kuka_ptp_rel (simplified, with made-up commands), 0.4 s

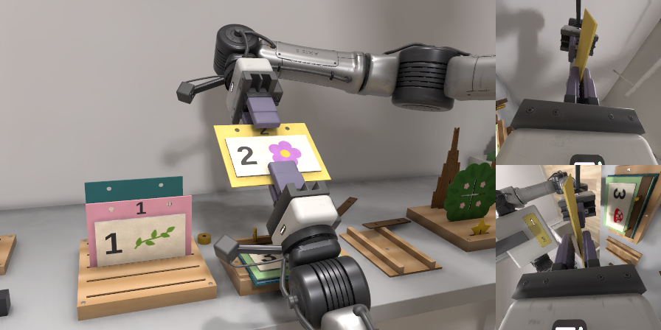R joints 80 28 -73 67 -48 108 -5, 545 -134 217, -66 48 -58, 47 -33 -82, 17. L joints 9 -4 -37 102 11 13 80, 485 -92 167, 66 -48 57, -46 33 82, 4. Torso joints 360. Base. Camera 212 406 343, 53 -80 -28, -83 -56 4

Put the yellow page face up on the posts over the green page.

R: PTP_REL {A1 3.63, A2 -0.07, A3 -3.58, A4 -4.02, A5 0.61, A6 0.51, A7 -3.63}
R: GRIP(49.6)
L: PTP_REL {A1 -0.02, A2 -0.05, A3 -0.03, A4 -0.08, A5 -0.02, A6 0.08, A7 -0.03}
L: GRIP(0.0)
